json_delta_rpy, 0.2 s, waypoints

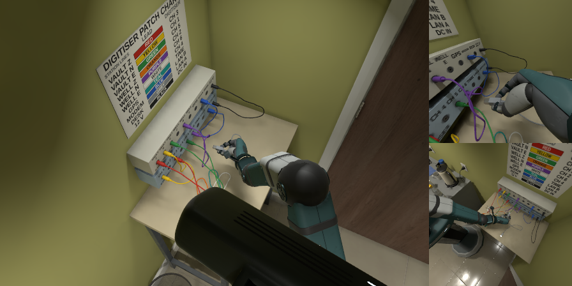R 480 484 1023, 0 80 -60, 100 -4 -6, 2, tips 13 35 124, 16 58 126, 7 45 63. Base. Camera -99 179 2004, 49 29 -82, 45 -89 -4

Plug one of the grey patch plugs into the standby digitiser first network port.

{"arm": {"position": {"x": 14.0, "y": -0.3, "z": -3.2}, "rotation": {"roll": -0.2, "pitch": 0.2, "yaw": -1.0}, "grip": 0.00, "thumb": {"thumb_x": 3.0, "thumb_y": 16.1, "thumb_z": -5.1}, "index": {"index_x": 2.3, "index_y": -15.3, "index_z": -5.8}, "middle": {"middle_x": 0.0, "middle_y": 0.0, "middle_z": 0.2}}}
